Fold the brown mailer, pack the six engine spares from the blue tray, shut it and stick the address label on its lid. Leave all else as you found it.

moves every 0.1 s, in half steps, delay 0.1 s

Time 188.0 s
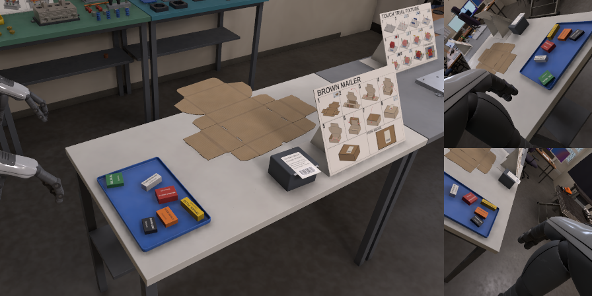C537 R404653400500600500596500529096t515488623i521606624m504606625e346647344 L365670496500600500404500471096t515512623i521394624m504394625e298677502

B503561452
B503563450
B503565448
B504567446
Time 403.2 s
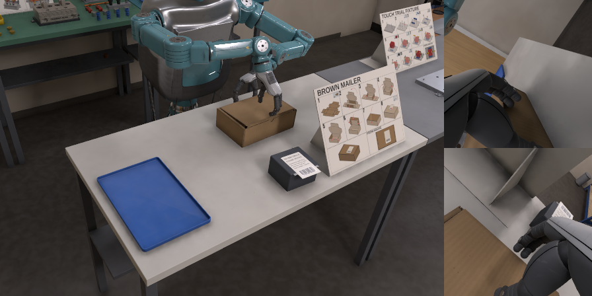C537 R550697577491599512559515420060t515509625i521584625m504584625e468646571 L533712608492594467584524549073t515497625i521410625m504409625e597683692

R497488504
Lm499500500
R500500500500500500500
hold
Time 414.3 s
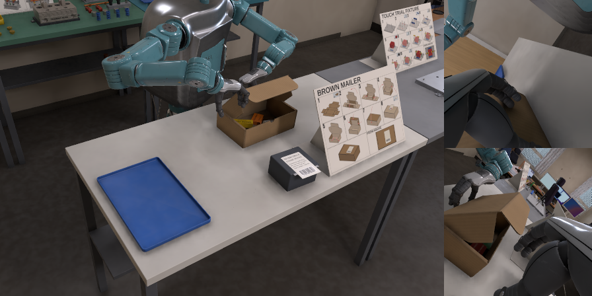C537 R515678536517598512579479558064t515508625i521586626m504586625e426652541 L532712607491594468584524548073t515497624i521409625m504409625e579685698

R486500498500502500500 L492500497 B501499506
R491500500 L496500497500502500500 B501499504
R496500500500502500500 B500499503
L500500500
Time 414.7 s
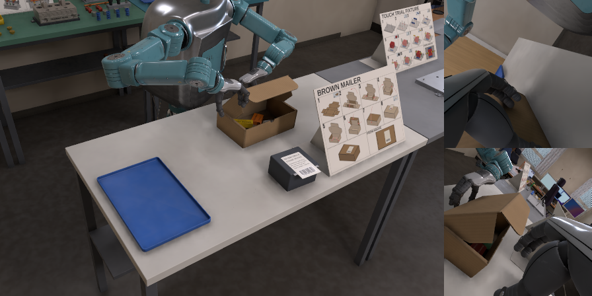C537 R515678536517598512579479558064t515508625i521586626m504586625e426651541 L532712607491594468584524548073t515497624i521409625m504409625e579686698

hold
hold
R519522493504484498500t500498500i500501500m500501500
R536542487506468495500
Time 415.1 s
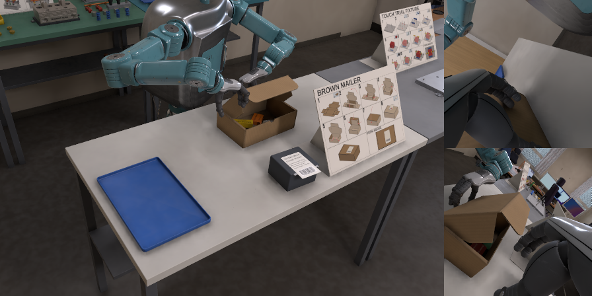C537 R515678536517598512579479557064t515508625i521586626m504586625e426651541 L532712607491594468584524548073t515497624i521409625m504409625e578686698

R546552485510462493500t500499500
R545552483510462493500
R544550486508462494500
R545548487506464495500
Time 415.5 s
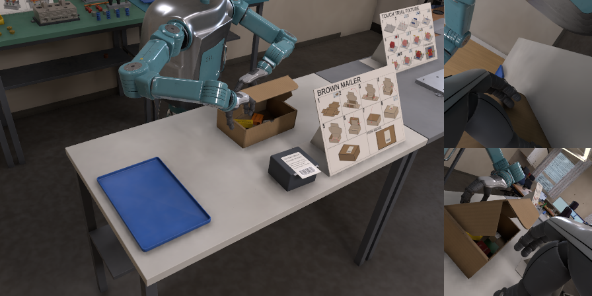C537 R523687534517596523561472574066t515506625i521587626m504587625e442657535 L532712607492594468584524548073t515497624i521409625m504409625e578686698

R548542499503464496500
R550536512501462497500
R551528529497462499500
R553522541494462501500
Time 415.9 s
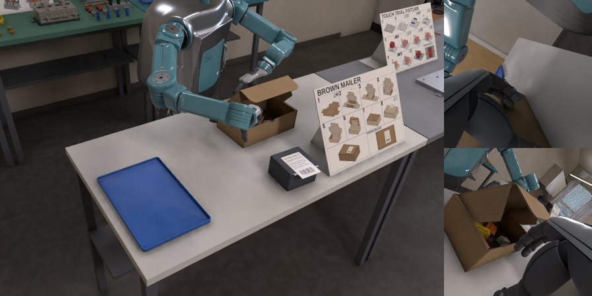C537 R533697534513594531537467587066t515506625i521587626m504587625e464663535 L532712607492594468584524548073t515497624i521409625m504409625e578686698

R553518546492462502500
R554516547492462502500e591494528
R552518548494464501500e586494532
R546516549498468501500e577498536
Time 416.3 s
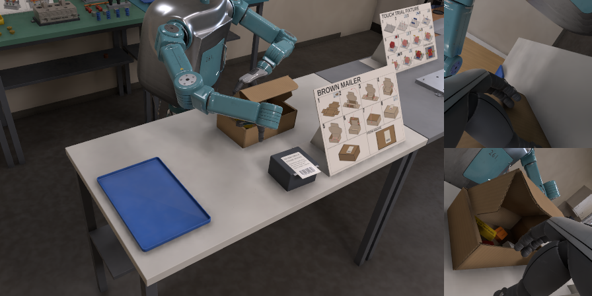C537 R544701543504596529511471595066t515506625i521587626m504587625e483664539 L532712607492594468584524548073t515497624i521409625m504409625e578685698

R532518549503478501500
R521518548507486501500
R512518548512494501500
R506514546515498499500
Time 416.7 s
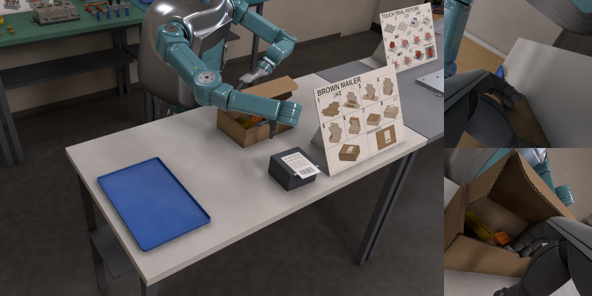C537 R552705555497595532493468595066t515506625i521587626m504587625e496667546 L532712607491594468584524548073t515497624i521409625m504409625e578686698

R503510530511500499500
hold
hold
hold
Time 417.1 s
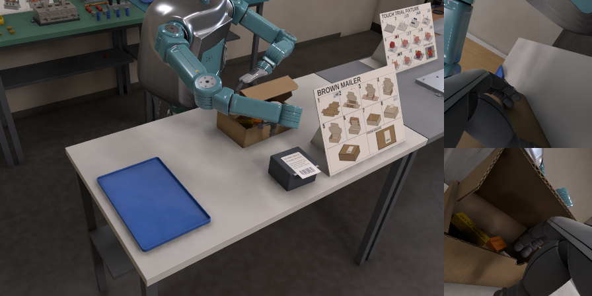C537 R553707560497593537493463592066t515506625i521587626m504587625e495669546 L532712607491594468584524548073t515497624i521409625m504409625e578686698

R499512503487502500500
R499522507475502499500
R500524509470500497500
R500524509468500498500
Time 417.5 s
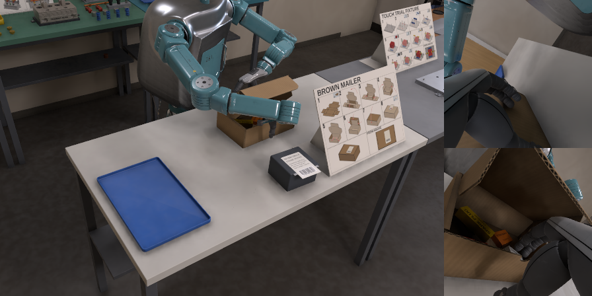C537 R553711561499597523493477597066t515506625i521587626m504587625e492669544 L532712607491594468584524548073t515497624i521409625m504409625e578686698

R499524507470500497500
R498524505472500498500e484488490
R498526505473500500500
R500526504477500498500
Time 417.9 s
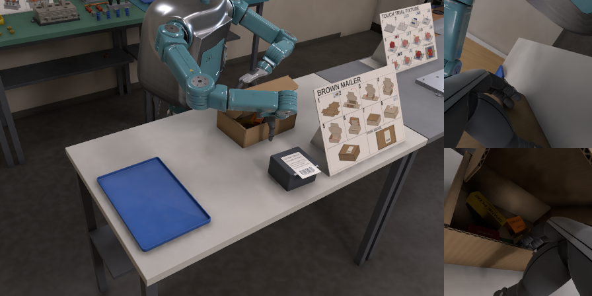C537 R552717561500600501493499600066t515506625i521587626m504587625e489667542 L532712607491594468584524548073t515497624i521409625m504409625e578686698

R500520504486500498500
R499514503493500499500
R500510500
R500510500498500501500
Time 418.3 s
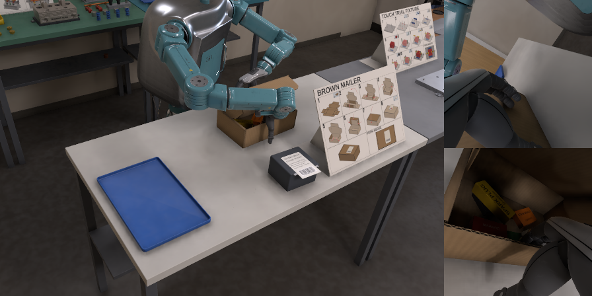C537 R553720561501600494493506600066t515506625i521587626m504587625e488667541 L532712607491594468584524548073t515497624i521409625m504409625e578686698

hold
hold
R498508501
R495506504i501501499m500501500
R495506507
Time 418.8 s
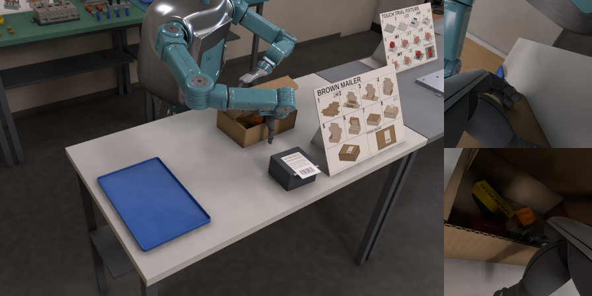C537 R552720562501600494493506600066t515506625i521586626m504587625e488668541 L532712607491594468584524548073t515497624i521409625m504409625e578686698

R493506508500500500500
R492506506i500502500m500502501
R492506506m500503501
R493506508
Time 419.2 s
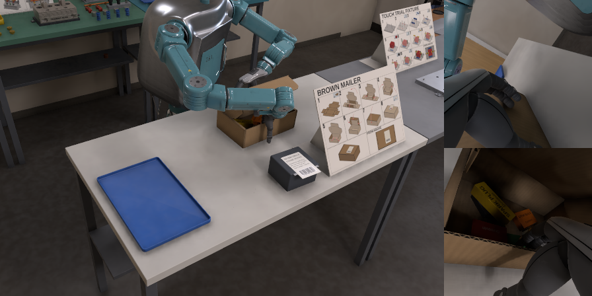C537 R552720563501600494493506600065t515506625i521587625m504586625e487668541 L532712607491594468584524548073t515497624i521409625m504409625e578686698

R493506508501500502500i500501501
Rm501504501
Rm501504501
Rm501504501
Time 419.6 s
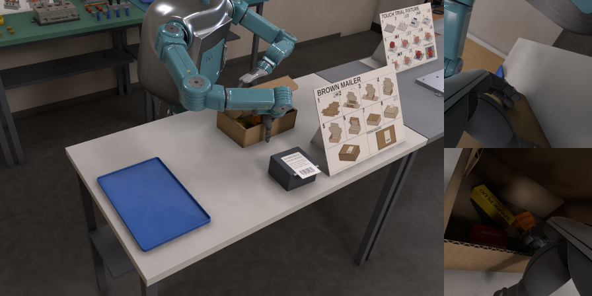C537 R550720564501600495494505600066t515506625i521587626m504587625e486668541 L532712607491594468584524548073t515497624i521409625m504409625e578686698

Ri500502500m500504501
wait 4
Ri500500499
Ri500499499
hold
Ri500499500m500504500
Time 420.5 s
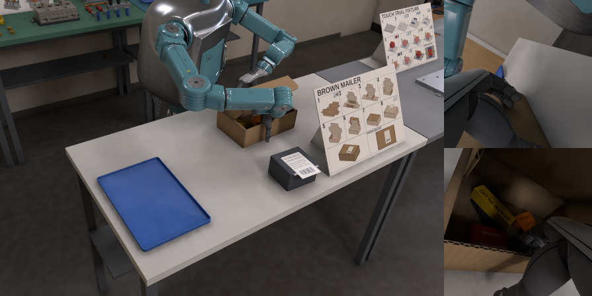C537 R550720564501600495494505600066t515506625i521588625m504588625e486668541 L532712607491594468584524548073t515497624i521409625m504409625e578686698

hold
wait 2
R498500501
R497494499500498500500t500497500i500503501m499506501
R497494495
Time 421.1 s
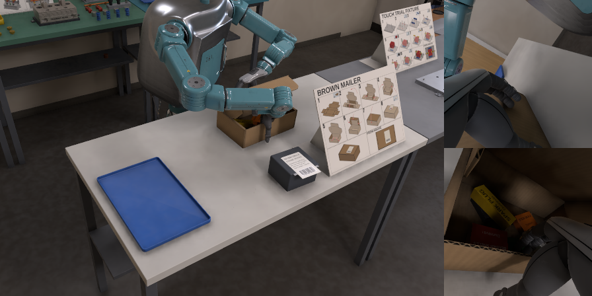C537 R550720564500600495494505600067t515506625i521587625m504589625e486668541 L532712607491594468584524548073t515497624i521409625m504409625e578686698

R498496492t500497500i500503500m500503500
R501500493503500501500t500496500i500503500
R501500493t500495500i500504500m501502500
R499500494503500501500t500495500i500504500m500502500
